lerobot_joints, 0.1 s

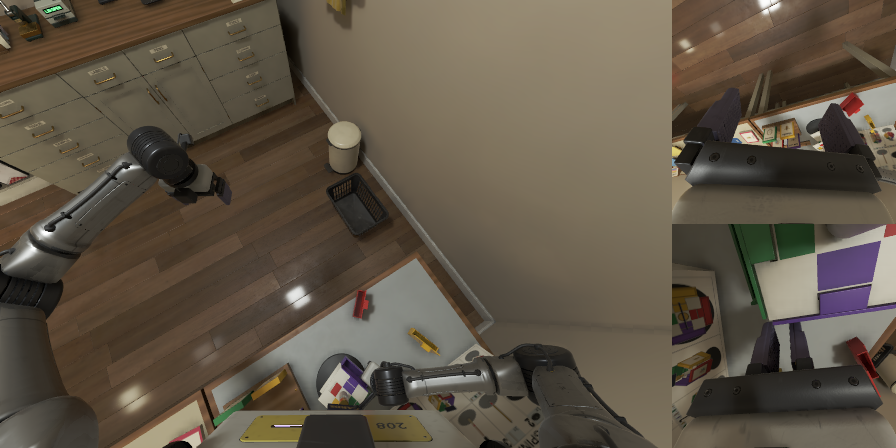R joints 12 38 -102 116 12 -69 -45, 30 -112 135, -15 11 -98, 63 78 0, 16. L joints 52 55 -56 106 70 -97 43, 494 325 443, 0 0 -100, 0 -100 0, 94. Torso joints 672. Base. Camera 215 0 984, 35 0 -94, 0 -100 0
{"right_j1.pos": 11.5, "right_j2.pos": 37.7, "right_j3.pos": -101.6, "right_j4.pos": 115.7, "right_j5.pos": 12.4, "right_j6.pos": -69.2, "right_j7.pos": -45.5, "right_grip.pos": 17, "left_j1.pos": 51.8, "left_j2.pos": 54.8, "left_j3.pos": -55.8, "left_j4.pos": 105.7, "left_j5.pos": 70.2, "left_j6.pos": -96.9, "left_j7.pos": 43.2, "left_grip.pos": 100, "t1.pos": 671.7, "forward.pos": 0.0, "left.pos": 0.0, "turn_left.pos": 0.0}

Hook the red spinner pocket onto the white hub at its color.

{"right_j1.pos": 14.7, "right_j2.pos": 39.3, "right_j3.pos": -101.8, "right_j4.pos": 121.2, "right_j5.pos": 15.4, "right_j6.pos": -73.1, "right_j7.pos": -48.5, "right_grip.pos": 32, "left_j1.pos": 51.9, "left_j2.pos": 54.8, "left_j3.pos": -55.8, "left_j4.pos": 105.6, "left_j5.pos": 70.2, "left_j6.pos": -96.9, "left_j7.pos": 43.2, "left_grip.pos": 100, "t1.pos": 671.7, "forward.pos": -0.2, "left.pos": 0.2, "turn_left.pos": 0.0}
